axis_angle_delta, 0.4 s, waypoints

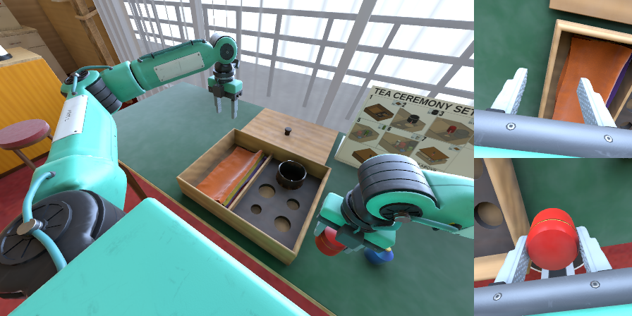R 360 -58 123, 2 0 -100, -1 -100 0, 55. L 576 396 189, 0 0 -100, -1 -100 0, 60. Base. Camera 122 46 533, 58 39 -72, 55 -83 0

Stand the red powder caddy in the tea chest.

right position: 2.2 4.6 2.0; rotation: 0.62 0.79 0.02 0.5; gripper: 4.8
left position: 0.0 0.0 0.0
base: 0.0 0.0 0.0
